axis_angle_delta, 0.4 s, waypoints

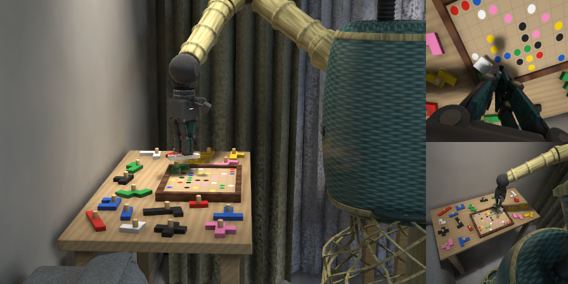R 588 -131 94, 1 1 -100, 59 80 1, 6. Camera 407 1596 502, 5 -97 -22, -100 -5 0

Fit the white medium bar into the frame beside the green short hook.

position: -5.8 -3.4 -0.6; rotation: -0.01 0.04 -1.00 23.0; gripper: 0.0
